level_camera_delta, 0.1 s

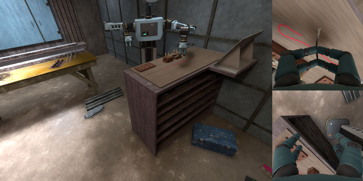R -99 375 1288, 0 100 0, 4 0 100, 89, tips 18 -53 131, 19 53 131, -19 53 131, -19 -53 131. L 384 430 1113, 0 100 -1, -26 -1 -96, 0, tips 19 3 110, 19 -6 110, -19 -5 110, -19 5 110. Base. Camera 1403, -5 57 82, 100 8 0

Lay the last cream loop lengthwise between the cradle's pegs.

R500500500500500500501t500500500i500500500m500500500r500500500 L491484534501456501501t500485485i500521478m500520478r500479478 B500500500
